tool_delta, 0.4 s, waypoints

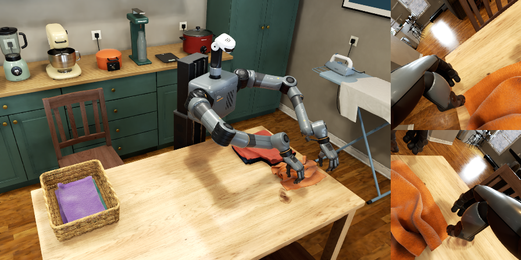R 551 1090 1318, 0 100 -1, 76 0 -65, 31, tips 17 23 123, 26 70 124, 6 71 124, -15 71 121. L 750 1090 1413, 1 100 0, -55 0 84, 31, tips 17 -23 123, 26 -70 124, 6 -71 125, -15 -71 121. Base. Camera 1915, 2 53 85, 100 -3 0

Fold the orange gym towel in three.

R507495556499499500500t500500500i500500500m500500500r500500500 L501507555500500500500t500500500i500500500m500500501r500500500 B500500500
